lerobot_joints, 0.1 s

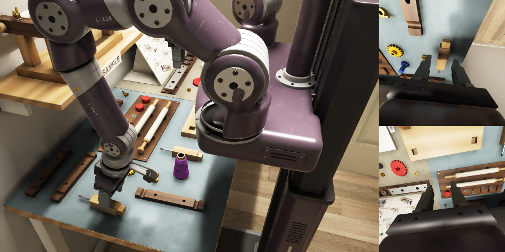R joints 27 28 20 125 -3 8 -24, 313 -318 199, -1 0 -100, 0 100 0, 42. L joints 5 49 38 110 -4 -33 -6, 348 203 57, 25 -2 -97, 10 100 1, 51. Torso joints 828. Base. Camera 24 639 700, 19 -76 -63, -97 -26 1
{"right_j1.pos": 26.8, "right_j2.pos": 27.6, "right_j3.pos": 20.0, "right_j4.pos": 125.0, "right_j5.pos": -3.0, "right_j6.pos": 7.6, "right_j7.pos": -24.1, "right_grip.pos": 45, "left_j1.pos": 4.6, "left_j2.pos": 49.0, "left_j3.pos": 38.3, "left_j4.pos": 110.5, "left_j5.pos": -4.3, "left_j6.pos": -32.6, "left_j7.pos": -6.4, "left_grip.pos": 54, "t1.pos": 827.5, "forward.pos": 0.0, "left.pos": 0.0, "turn_left.pos": 0.0}

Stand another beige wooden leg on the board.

{"right_j1.pos": 26.8, "right_j2.pos": 27.6, "right_j3.pos": 20.0, "right_j4.pos": 125.0, "right_j5.pos": -3.0, "right_j6.pos": 7.6, "right_j7.pos": -24.1, "right_grip.pos": 45, "left_j1.pos": 4.8, "left_j2.pos": 49.1, "left_j3.pos": 38.5, "left_j4.pos": 110.4, "left_j5.pos": -4.8, "left_j6.pos": -33.0, "left_j7.pos": -6.0, "left_grip.pos": 54, "t1.pos": 827.5, "forward.pos": 0.1, "left.pos": 0.1, "turn_left.pos": 0.0}
